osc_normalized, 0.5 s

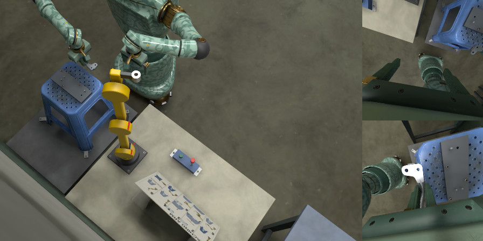R 494 -30 209, 1 10 -100, 100 -8 0, 13. L 422 241 348, 0 0 -100, 0 -100 0, 110. Base. Camera 1073 799 1877, -33 -14 -93, -55 84 7

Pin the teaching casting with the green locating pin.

[0.332, 0.024, -0.101, 0.010, 0.001, 0.119, 0.99, 0.158, 0.377, -0.250, 0.025, -0.066, 0.211, 0.20, 0.000, 0.002, 0.000]
